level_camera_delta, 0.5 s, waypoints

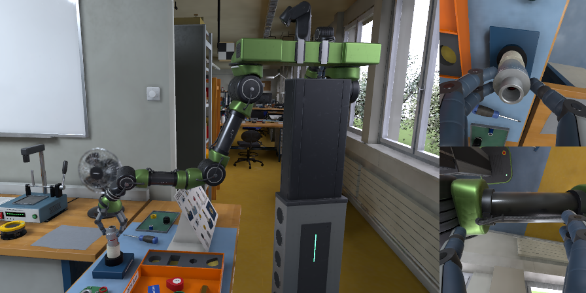R 537 -68 1495, 0 100 0, -18 0 98, 126, tips 0 -75 145, 12 74 147, -12 74 147. L -427 554 1098, 0 100 0, -100 0 3, 41, tips 0 29 145, 12 -28 146, -12 -29 146. Base. Camera 1558, 0 18 98, 100 -1 0

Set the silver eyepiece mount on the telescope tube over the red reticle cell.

R501500500t500501500 L501516500500564500485t500495499i500506499m500506499 B500500500
